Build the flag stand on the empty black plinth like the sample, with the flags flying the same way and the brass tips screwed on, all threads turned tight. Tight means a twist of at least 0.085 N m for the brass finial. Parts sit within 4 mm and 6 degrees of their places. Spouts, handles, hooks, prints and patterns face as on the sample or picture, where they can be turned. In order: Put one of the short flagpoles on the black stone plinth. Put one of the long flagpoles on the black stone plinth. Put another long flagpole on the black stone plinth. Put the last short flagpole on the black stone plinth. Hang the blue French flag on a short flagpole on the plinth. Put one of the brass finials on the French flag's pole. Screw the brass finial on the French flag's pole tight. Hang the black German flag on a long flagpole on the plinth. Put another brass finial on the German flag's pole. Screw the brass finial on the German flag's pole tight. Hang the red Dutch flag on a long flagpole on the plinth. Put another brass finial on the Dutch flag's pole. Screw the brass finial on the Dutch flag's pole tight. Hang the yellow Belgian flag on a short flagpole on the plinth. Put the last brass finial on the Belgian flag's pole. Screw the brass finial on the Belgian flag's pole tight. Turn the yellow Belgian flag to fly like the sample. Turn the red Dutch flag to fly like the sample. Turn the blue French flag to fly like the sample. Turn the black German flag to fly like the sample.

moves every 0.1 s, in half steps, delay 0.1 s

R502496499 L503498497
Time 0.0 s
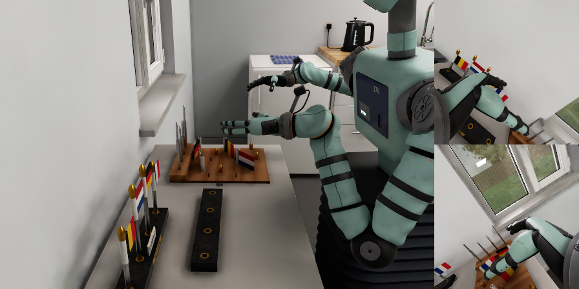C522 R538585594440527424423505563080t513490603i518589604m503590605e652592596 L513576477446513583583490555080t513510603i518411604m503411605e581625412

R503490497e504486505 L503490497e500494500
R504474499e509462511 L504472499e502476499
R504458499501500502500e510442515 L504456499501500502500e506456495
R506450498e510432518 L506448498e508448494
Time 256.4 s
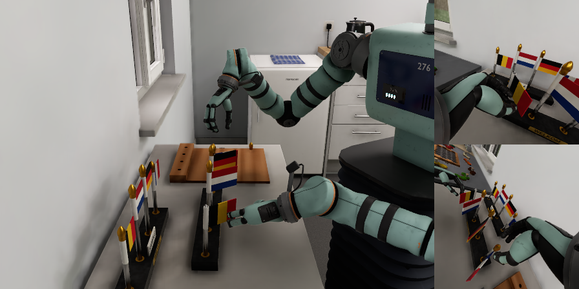C522 R502591507511598484422499437031t513518604i520561605m505561605e561598558 L509617431449553568580500560013t512474605i518448605m504448605e611594372

R539542606505474503500e568508537
R541544604505474503500e567506530
R541546604505476503500e563506523
R541546604507480505500e559504518
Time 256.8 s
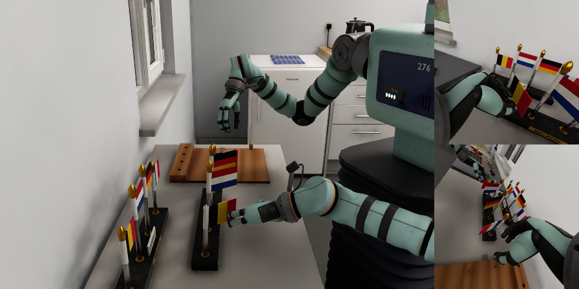C522 R511600531510599490437498422031t513518604i520561605m505561605e576600566 L509617431449553568580500560013t512474605i518448605m504448605e611594372

R541550604507482505500e554504515
R541552602505484503500e547502510
R541554602505488503500e541502505
R539554603505490503500e531504500
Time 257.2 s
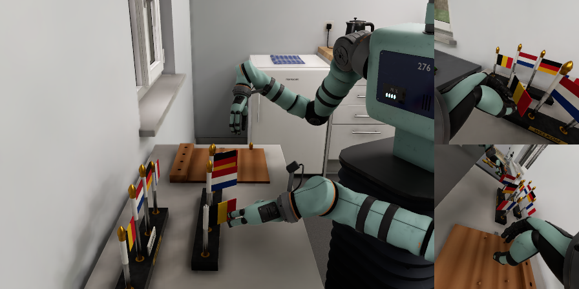C522 R519611554507600494450498413031t513518604i520561605m505561605e589601569 L509617431449553568580500560013t512474605i518448605m504448605e611594372

R538558601505492503500
R537560597505492503500
R536560593505494503500e515496508
R531554584504498505500
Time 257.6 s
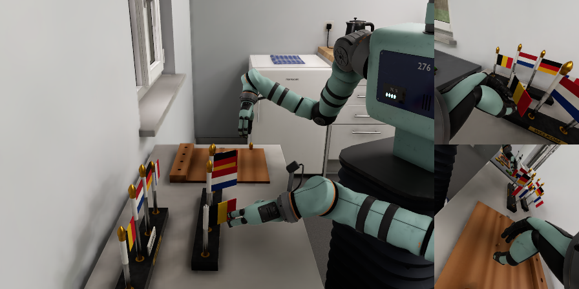C522 R526623576503600497457499410031t513518604i520561605m505561605e594601569 L509617431449553568580500560013t512474605i518448605m504448605e611594372

R524542563504500502500
R516528541504500502500
R510514518503500500500
R505504503
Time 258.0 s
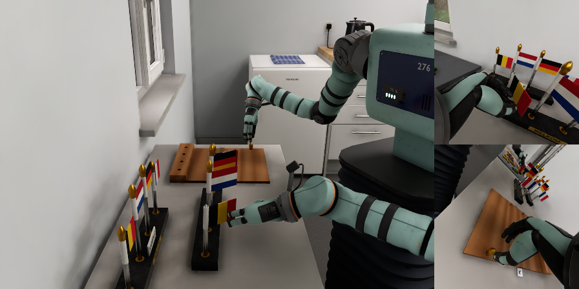C522 R530632590500600499459499409031t513518604i520561605m505561605e594601570 L509617431449553568580500560013t512474605i518448605m504448605e611594372

hold
hold
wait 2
R503498497
hold
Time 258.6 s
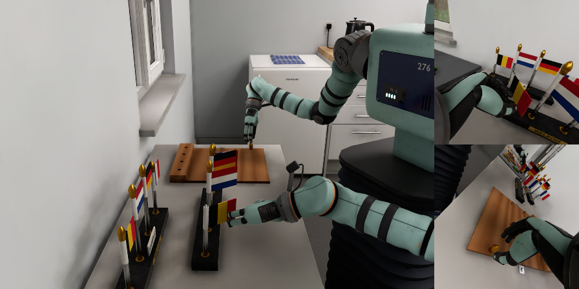C522 R531634591500600500458499409031t513518604i520561605m505561605e594601570 L509617431449553568580500560013t512474605i518448605m504448605e611594372

R503496497
hold
hold
R502510499
R502524499502500499500t500503500i500498500m500498500
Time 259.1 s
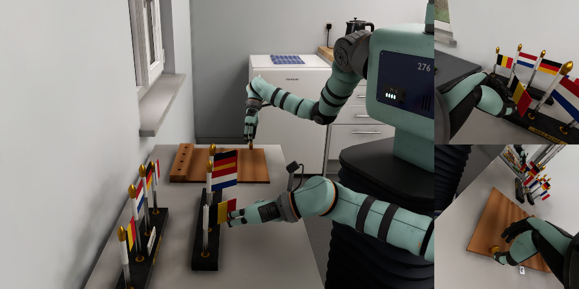C522 R531634591500600500458500409031t513518604i520561605m505561605e594601570 L509617431449553568580500560013t512474605i518448605m504448605e611594372

R503528500t500505500i500495500m500495500
R502524499
R502512499t500504500i500495500m500495500
Rt500504500i500495500m500495500
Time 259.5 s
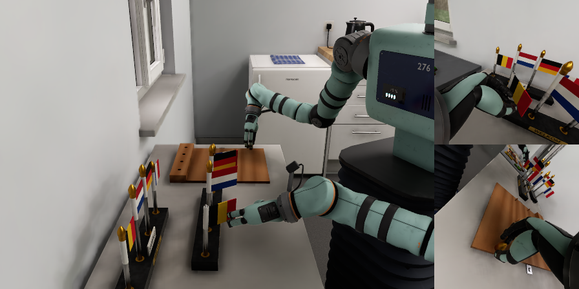C522 R531640591501600500458500409022t513522604i520557605m505556605e592603567 L509617431449553568580500560013t512474605i518448605m504448605e611594372

Rt500504500i500495500m500495500
Rt500504500i500495500m500495500
Rt500504500i500495500m500495500
Rt499500500i500495500m501500500
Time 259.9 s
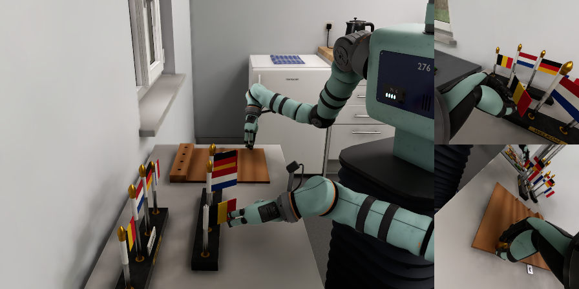C522 R531640591501600500458500409013t513526605i520551605m505551605e592603567 L509617431449553568580500560013t512474605i518448605m504448605e611594372

Rt500501500i499499500m500499500
Rt500507498i499498499m500497498
Rt501513496i499497498m500494497
Rt501511497m500495498
